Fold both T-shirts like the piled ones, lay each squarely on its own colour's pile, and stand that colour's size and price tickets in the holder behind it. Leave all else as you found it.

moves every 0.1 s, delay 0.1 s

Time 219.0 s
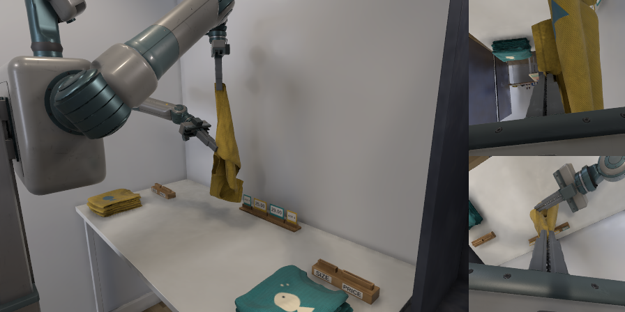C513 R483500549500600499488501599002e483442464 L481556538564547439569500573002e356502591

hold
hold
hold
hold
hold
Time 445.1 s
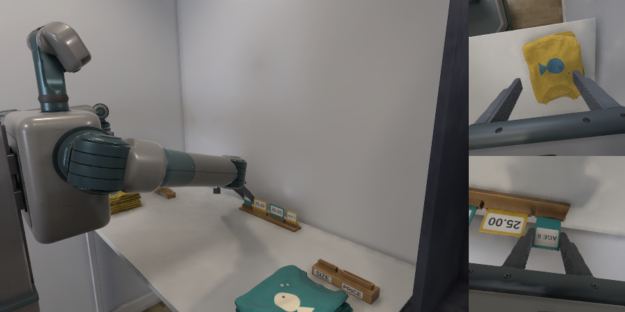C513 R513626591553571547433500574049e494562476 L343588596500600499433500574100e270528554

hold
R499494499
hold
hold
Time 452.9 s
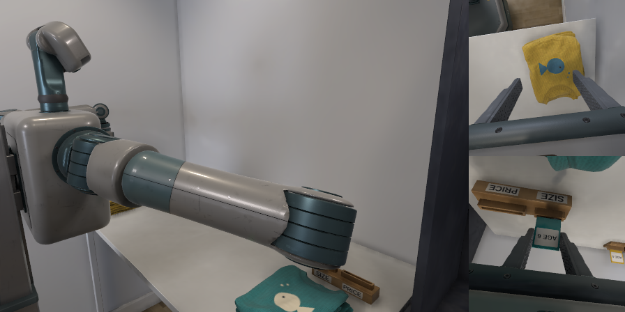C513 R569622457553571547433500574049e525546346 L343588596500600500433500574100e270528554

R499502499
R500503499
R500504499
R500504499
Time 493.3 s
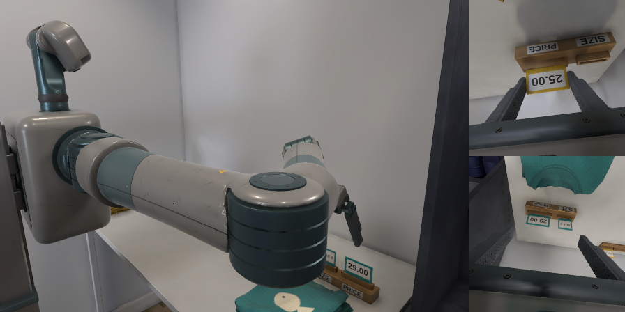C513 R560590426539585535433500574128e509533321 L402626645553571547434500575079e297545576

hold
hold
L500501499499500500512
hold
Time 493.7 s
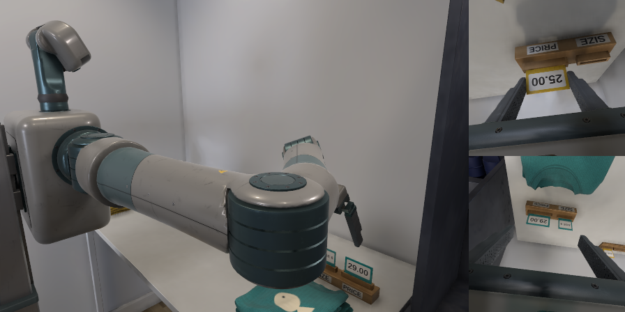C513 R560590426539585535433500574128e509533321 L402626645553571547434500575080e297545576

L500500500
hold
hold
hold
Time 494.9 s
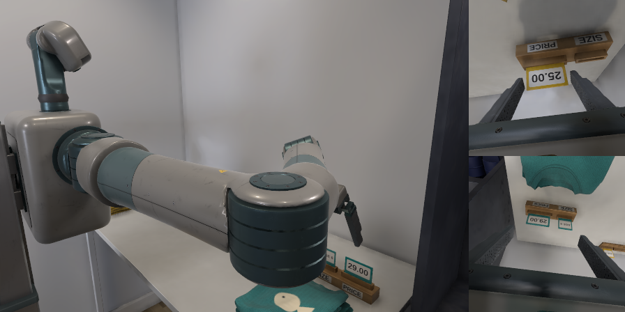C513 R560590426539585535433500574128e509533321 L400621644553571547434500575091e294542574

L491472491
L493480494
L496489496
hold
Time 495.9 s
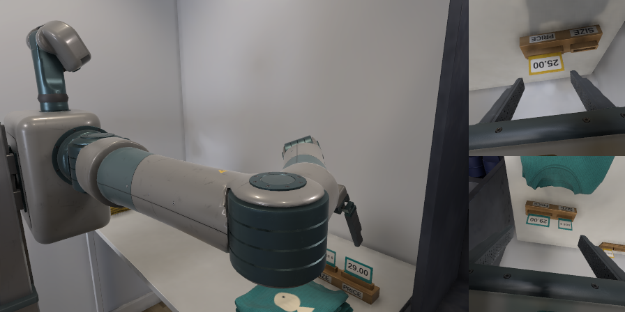C513 R560590426539585535433500574128e509533321 L397613641553570547434500575091e290539572

L519493487
L523491484
L527490481
L530489479500500500497
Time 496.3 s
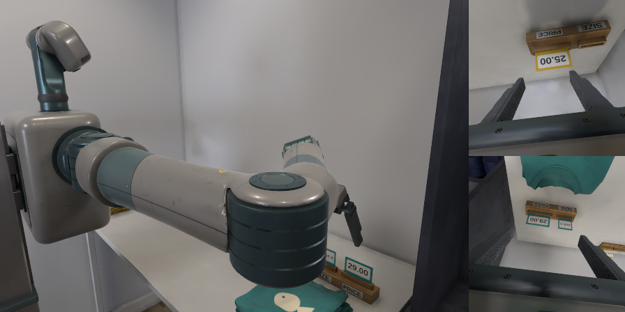C513 R560590426539585535433500574128e509533321 L403611638553571547434500575088e293541574

L533489477
L535488476e524507512
L538491473e527508513
L539493470500499500497e531508514
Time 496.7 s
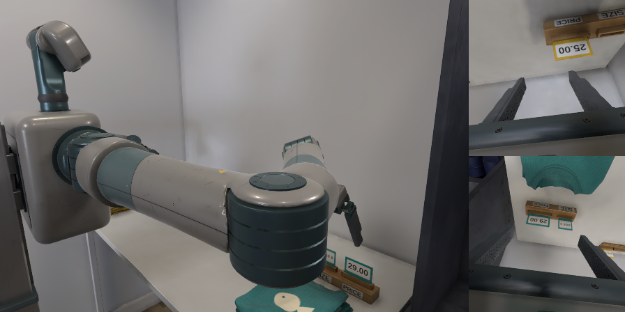C513 R560590426539585535433500574128e509533321 L414608631553571547434500575085e299543578

L541496467
L543498464500500500500
L545500462
L547501460500500500497
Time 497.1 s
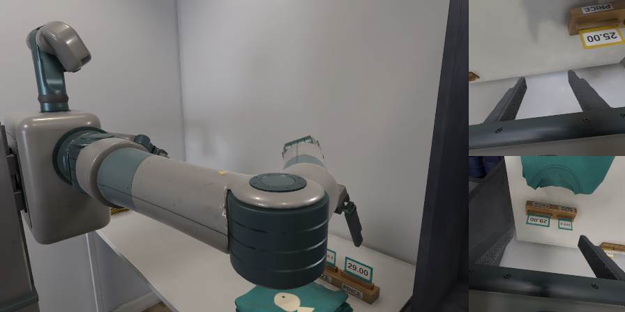C513 R560590426539585535433500574128e509533321 L428607621553571547433500575082e310547582

L548501458
L550501456e555519511
L551502455e560519509
L552501455500500500496e563517507
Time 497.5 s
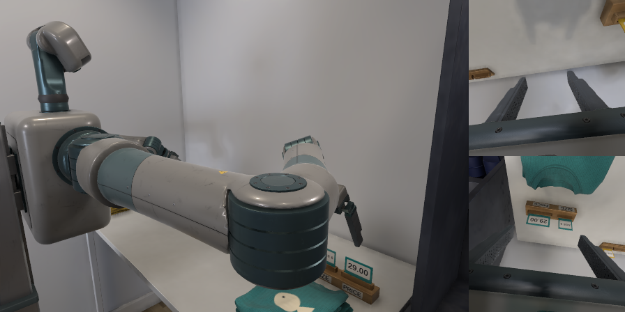C513 R560590426539585535433500574128e509533321 L444608609552571547433500574079e326553586

L553501454e566518504
L554501453e569517501
L555501453e571517497
L555502452501501500496e572517493
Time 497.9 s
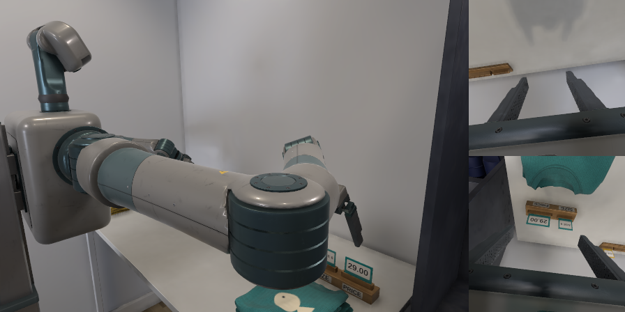C513 R560591426539585535433500574128e509533321 L461609596552571547433500574075e347558588

L555501452e572516489
L555502452e573515485
L555501452500500499500e572513481
L555501453500500499497e572511477
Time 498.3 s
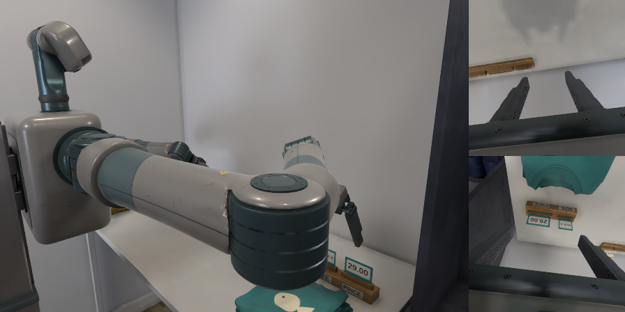C513 R560591426539585535433500574128e509534321 L479609581553571547434499575071e370563585

L554501453e569509474
L553501454
L552501455
L551501455500500500496
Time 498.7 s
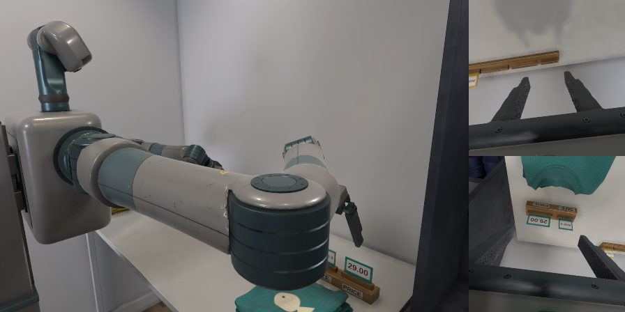C513 R561591426539585535433500574128e509533321 L498610568553571547434500575068e391566578

L550501456
L548501457e555503463
L546501460e551500463
L544501461e547499463
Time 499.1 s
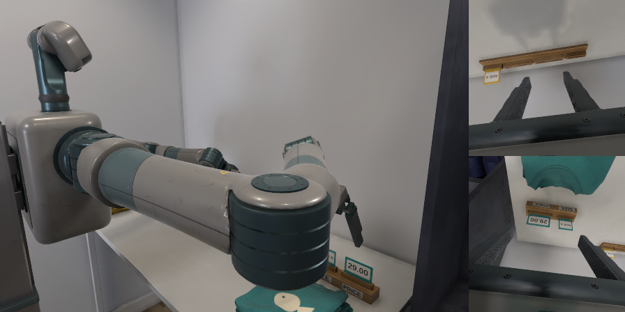C513 R561591426539585535433500574128e509533321 L514611555552571547433499575064e409567567

L543502464
L541504468500500499497
L540509474
L538514479e532496466
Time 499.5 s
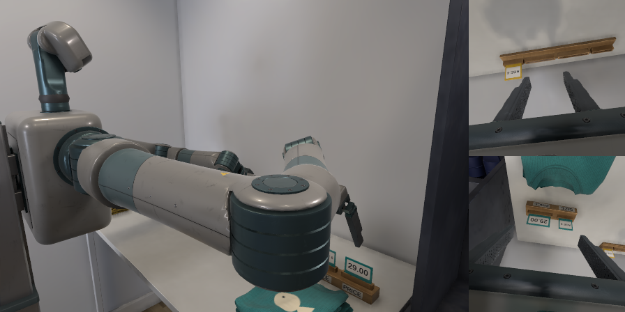C513 R560591426539585535433500574128e509533321 L529612544552571547433499574061e422567556

L536517483e529491469
L534516486e527491470
L531515487e525490471
L528514489e523490472
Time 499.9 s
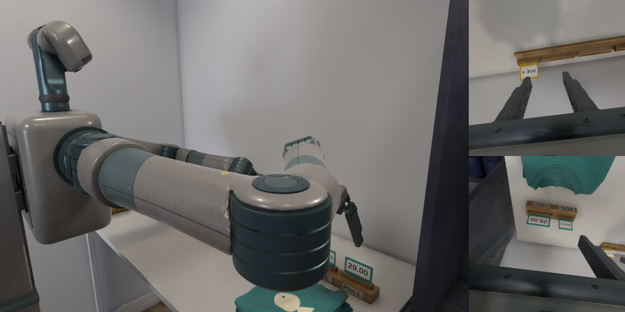C513 R560591426539585535433500574128e509533321 L541618539552571548433499574061e432564547

L525512490e520492473
L521510491
L514507494
hold
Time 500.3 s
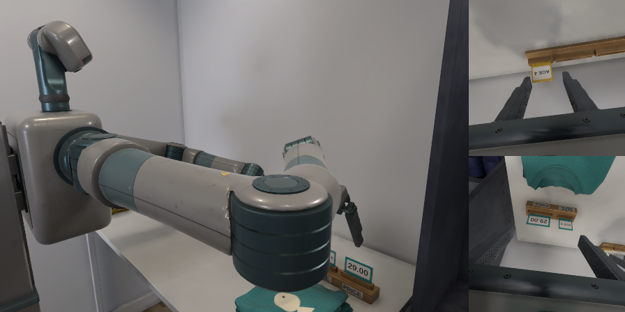C513 R560591426539585535433500574128e509533321 L549622536552571548433500574061e437562539

hold
hold
hold
hold
hold
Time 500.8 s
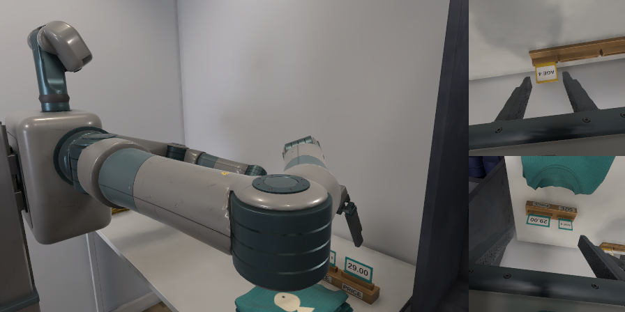C513 R560591426539585535433500574128e509533321 L550623536553571547433500574061e438563539

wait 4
L500501502
L503504504
L505507505
L506508506
L506509506
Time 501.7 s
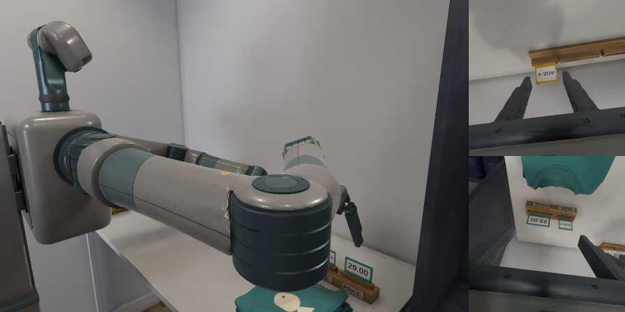C513 R560591426539585535433500574128e509533321 L552625537552571547433500574061e438564537

L506509507
L506509507
L507509507
L506507506
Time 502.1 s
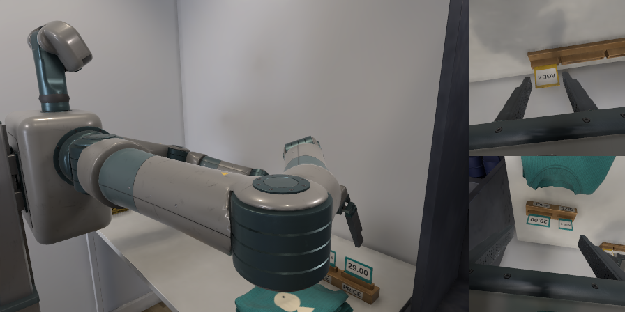C513 R560591426539585535433500574128e509533321 L554628539552571547433500574061e439565535

L505506505
L503504504
L502503503
hold
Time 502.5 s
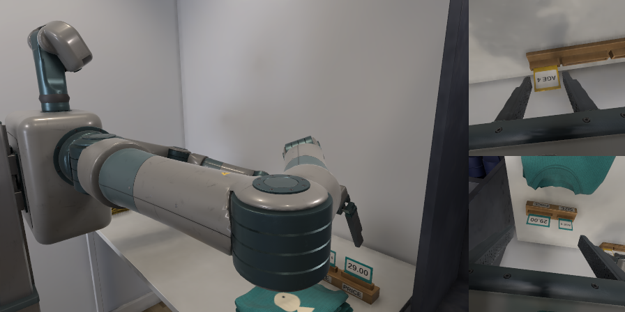C513 R560591426539585535433500574128e509533321 L556630541552571547433500574061e440566533

hold
hold
hold
L499499500500500500496
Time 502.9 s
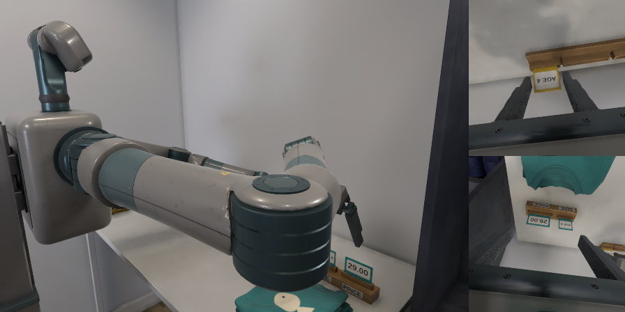C513 R560591426539585535433500574128e509533321 L556631541553571547433500574061e440566532

hold
L498499500500500500496
hold
L498499501500500500496
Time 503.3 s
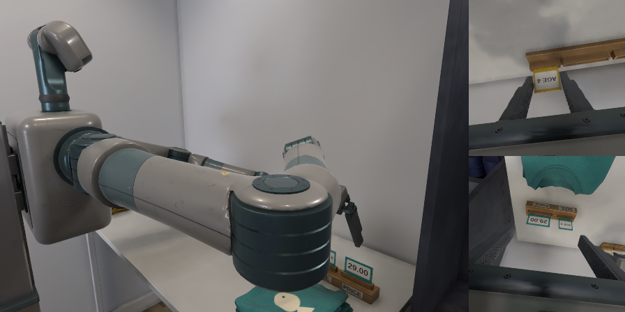C513 R560591426539585535433500574128e509533321 L556631541552571547433500574053e440566532

hold
L499499501500500500496
hold
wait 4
L498495500
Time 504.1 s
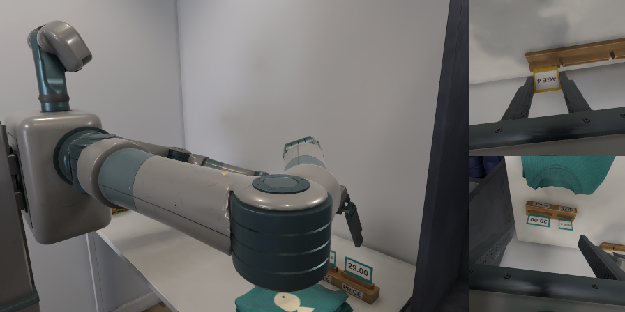C513 R560591426539585535433500574128e509533321 L556631541552571547433500574049e440566532

L498492500
L498488500
L498486500
L499484500
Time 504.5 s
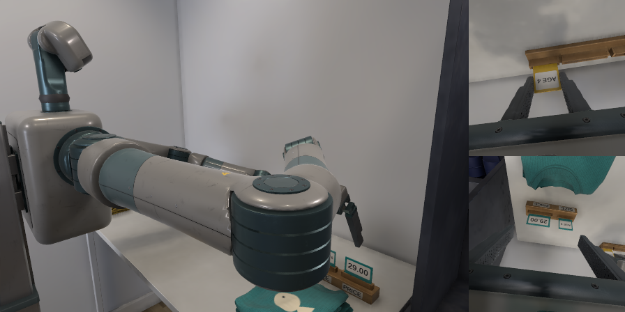C513 R560591426539585535433500574128e509533321 L556628541552571547433500574049e440564533

L499484500
L499485500
L498487500
L498490500
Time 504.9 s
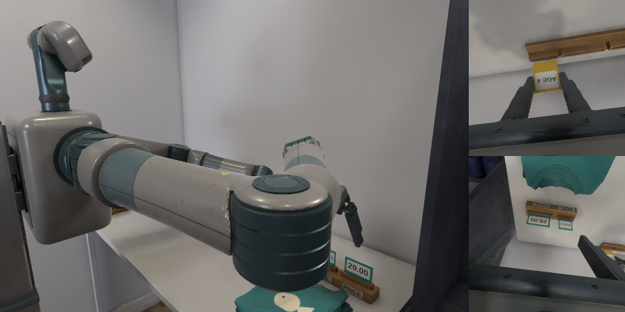C513 R560591426539585535433500574128e509533321 L556624541552571547433500574049e440562534

hold
hold
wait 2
L496496499
L493493498
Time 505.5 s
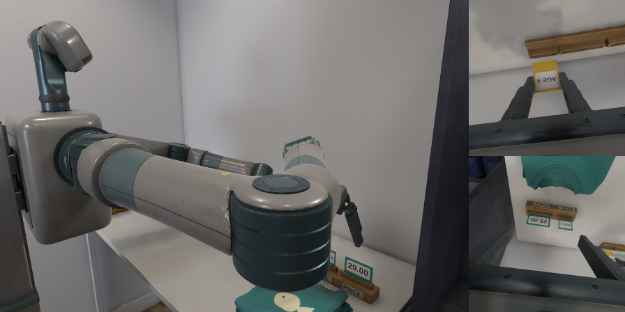C513 R560591426539585535433500574128e509533321 L556623541552571547433500574049e440562535

L489489496
L486487495
L483484495
L481483496
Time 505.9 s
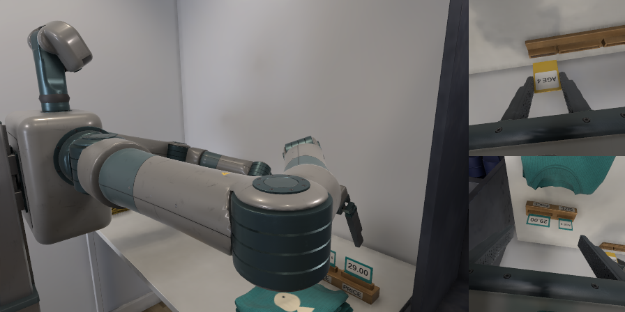C513 R560591426539585535433500574128e509533321 L554620540553571547433500575049e438560539

L479485500
L476488507
L473491515
L471493522
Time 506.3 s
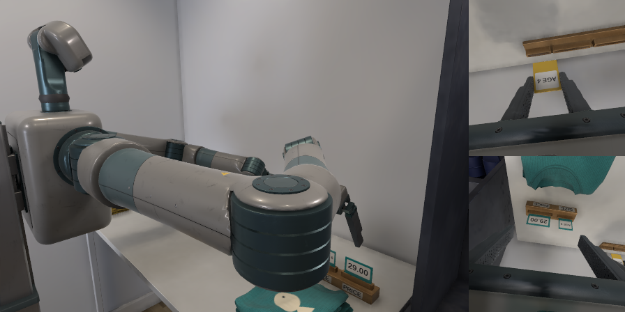C513 R560591426539585535433500574128e509533321 L547616540553571547433500575049e434559546

L468494526
L466494528
L464493530
L462493532e467496536
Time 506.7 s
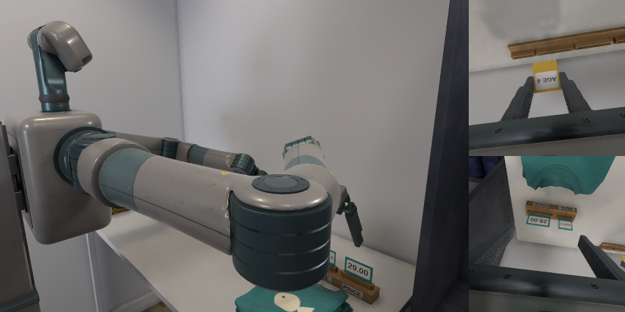C513 R560591426539585535433500574128e509533321 L538614547553571547433500575049e425559556

L460493534e465494536
L458493535e463492536
L456492537
L454492538
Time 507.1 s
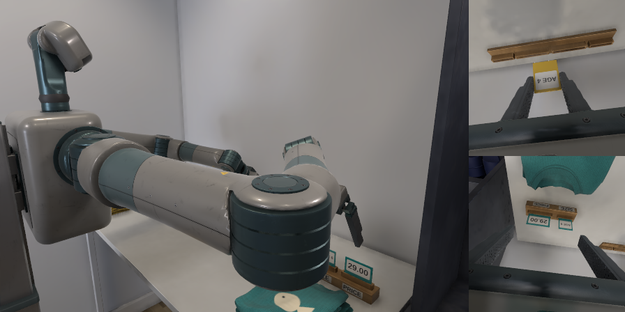C513 R560591426539585535433500574128e509533321 L523612559553570547433500575049e413557568

L452492539
L451492541
L450492542
L449491543e445491530
